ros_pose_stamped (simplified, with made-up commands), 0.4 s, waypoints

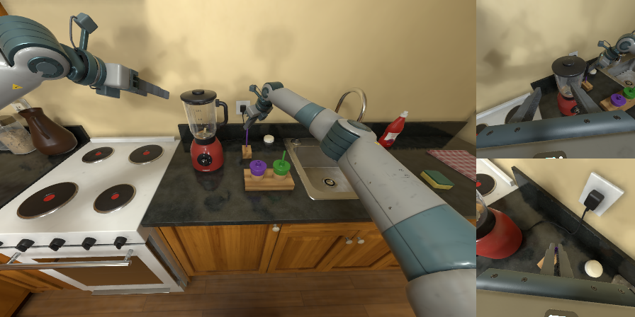R 920 -44 168, 45 35 -82, 61 -79 0, 6. L 679 276 410, 82 -27 -50, -31 -95 0, 76. Base. Head 0 38. Camera 144 2 562, 79 0 -62, 0 -100 0
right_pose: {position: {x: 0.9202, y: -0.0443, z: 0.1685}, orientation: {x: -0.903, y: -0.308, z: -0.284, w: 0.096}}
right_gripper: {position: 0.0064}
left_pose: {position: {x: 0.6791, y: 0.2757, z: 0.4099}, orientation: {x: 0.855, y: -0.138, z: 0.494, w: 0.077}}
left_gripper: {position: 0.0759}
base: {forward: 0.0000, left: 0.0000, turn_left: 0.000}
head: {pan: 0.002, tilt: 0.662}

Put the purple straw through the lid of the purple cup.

right_pose: {position: {x: 0.8906, y: -0.0496, z: 0.2334}, orientation: {x: -0.907, y: -0.296, z: -0.284, w: 0.091}}
right_gripper: {position: 0.0043}
left_pose: {position: {x: 0.6788, y: 0.2759, z: 0.4098}, orientation: {x: 0.855, y: -0.138, z: 0.494, w: 0.077}}
